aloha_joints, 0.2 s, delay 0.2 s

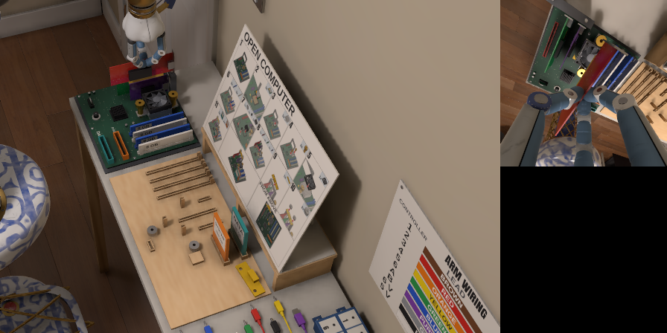R joints -48 33 -34 88 20 65 100, 518 205 190, 0 0 -100, -1 -100 0, 0, tips 0 -8 145, 5 4 145, -5 4 145. Torso joints 522. Base. Camera 121 -1083 1516, 29 55 -78, 91 -40 6
[-0.837, 0.582, -0.600, 1.535, 0.349, 1.132, 1.743, 0.00, 0.000, -0.008, 0.145, 0.005, 0.004, 0.145, -0.005, 0.004, 0.145, 0.522, 0.000, 0.000, 0.000]

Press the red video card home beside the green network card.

[-0.911, 0.723, -0.561, 1.379, 0.396, 1.149, 1.872, 0.19, 0.000, 0.015, 0.129, -0.022, -0.013, 0.120, 0.022, -0.012, 0.121, 0.523, 0.000, 0.000, 0.000]
